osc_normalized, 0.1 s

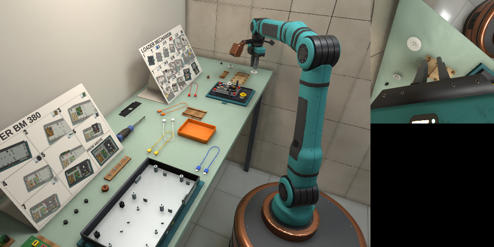R 663 -323 920, -1 1 -100, -95 30 1, 24. Base. Camera -303 898 1613, 64 -49 -59, -60 -80 0

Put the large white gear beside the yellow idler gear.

[0.036, -0.061, -0.018, 0.011, -0.005, -0.028, 0.57, 0.000, 0.000, 0.000]
